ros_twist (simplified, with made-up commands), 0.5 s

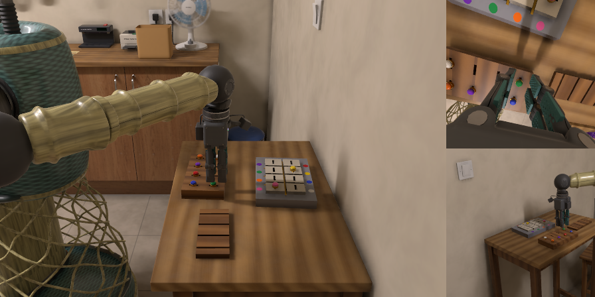R 686 -51 70, 0 0 -100, 29 -96 0, 31. Camera 1008 -863 571, -32 84 -45, 94 35 0

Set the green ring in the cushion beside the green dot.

twist: {linear: {x: 0.003, y: 0.001, z: -0.033}, angular: {x: 0.00, y: 0.00, z: 0.00}}
gripper: {position: 0.031}
